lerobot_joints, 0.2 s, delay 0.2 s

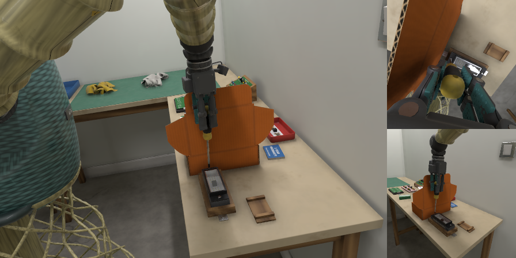R joints 121 35 61 126 -74 -65 -106, 566 -43 215, 1 6 -100, 12 -99 -6, 31. Torso joints 655. Camera 456 -809 549, 9 90 -42, 98 -15 -12
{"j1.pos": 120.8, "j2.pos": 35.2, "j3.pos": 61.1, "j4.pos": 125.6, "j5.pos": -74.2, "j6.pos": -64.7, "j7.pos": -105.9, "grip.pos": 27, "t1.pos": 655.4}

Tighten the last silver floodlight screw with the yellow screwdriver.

{"j1.pos": 120.6, "j2.pos": 34.7, "j3.pos": 60.0, "j4.pos": 125.6, "j5.pos": -75.0, "j6.pos": -63.6, "j7.pos": -102.6, "grip.pos": 19, "t1.pos": 655.5}
